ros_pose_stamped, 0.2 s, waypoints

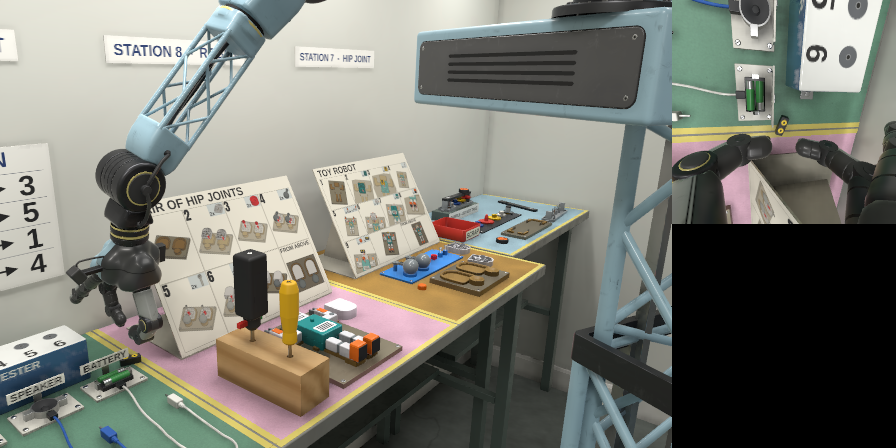R 561 547 71, 17 8 -98, 90 40 19, 27, tips 0 -26 158, 30 125 157, 0 24 160, -30 125 157. Camera -384 599 510, 87 -42 -27, -43 -90 1
pose: {position: {x: 0.5612, y: 0.5474, z: 0.0707}, orientation: {x: 0.541, y: 0.836, z: 0.082, w: 0.048}}
gripper: {position: 0.0273}
thumb: {thumb_x: 0.0000, thumb_y: -0.0264, thumb_z: 0.1576}
index: {index_x: 0.0303, index_y: 0.1246, index_z: 0.1569}
middle: {middle_x: 0.0000, middle_y: 0.0242, middle_z: 0.1598}
ring: {ring_x: -0.0303, ring_y: 0.1251, ring_z: 0.1565}

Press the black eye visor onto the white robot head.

pose: {position: {x: 0.5626, y: 0.5451, z: 0.0664}, orientation: {x: 0.545, y: 0.833, z: 0.080, w: 0.046}}
gripper: {position: 0.0265}
thumb: {thumb_x: 0.0000, thumb_y: -0.0261, thumb_z: 0.1575}
index: {index_x: 0.0303, index_y: 0.1247, index_z: 0.1568}
middle: {middle_x: 0.0000, middle_y: 0.0239, middle_z: 0.1604}
ring: {ring_x: -0.0303, ring_y: 0.1257, ring_z: 0.1566}
